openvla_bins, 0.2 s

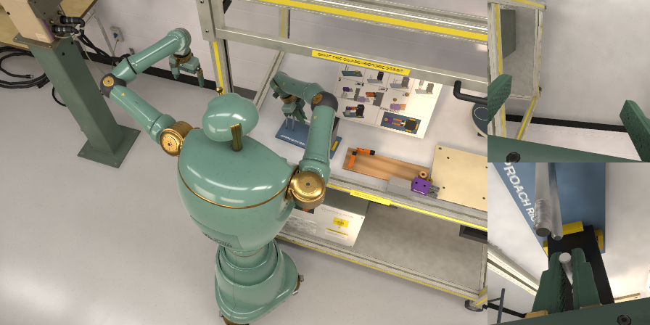R 252 -181 1797, 50 65 58, 47 -76 45, 8. L -222 -335 1716, 7 54 84, -89 -35 29, 110. Base. Camera 1539, -7 -54 -84

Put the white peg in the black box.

129 129 127 128 128 128 0 128 128 128 128 128 128 255 128 128 128
